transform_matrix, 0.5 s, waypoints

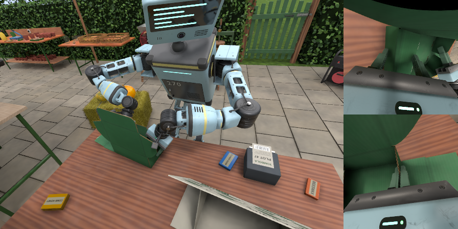R 544 -202 49, 75 -2 -66, -2 -100 0, 2. L 544 12 66, 12 -46 -88, -14 -89 44, 65. Base. Camera 941 347 657, -70 -37 -62, -41 91 -9
right matrix: 0.660 -0.021 0.751 0.544 -0.015 -1.000 -0.016 -0.202 0.751 -0.001 -0.661 0.049; gripper: 0.002
left matrix: 0.982 -0.145 0.119 0.544 -0.075 -0.887 -0.455 0.012 0.171 0.438 -0.882 0.066; gripper: 0.065
base: 0.000 0.000 0.000

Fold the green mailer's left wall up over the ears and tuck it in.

right matrix: 0.710 -0.017 0.704 0.545 -0.016 -1.000 -0.008 -0.201 0.704 -0.006 -0.710 0.043; gripper: 0.000
left matrix: 0.981 -0.145 0.129 0.545 -0.077 -0.902 -0.426 0.011 0.178 0.408 -0.896 0.062; gripper: 0.061
